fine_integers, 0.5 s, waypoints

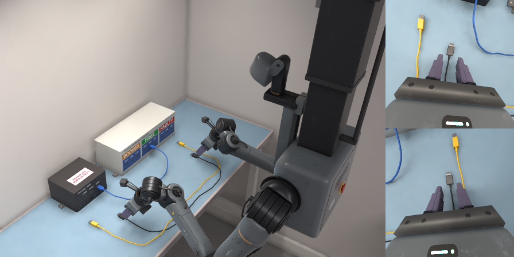R 563 -244 54, 54 -2 -84, -2 -100 0, 34. L 579 246 55, 54 0 -84, 0 -100 0, 34. Base. Camera -266 1153 1274, 44 -70 -56, -83 -55 3
56339,-24396,5447,30071,-335,8750,3376,57890,24602,5455,30115,9,8851,3376,0,0,0

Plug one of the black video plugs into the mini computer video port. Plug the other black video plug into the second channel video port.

59135,-24469,2698,30067,-336,8737,3376,60895,24467,2730,30002,-631,8757,3376,-5,-1,-1
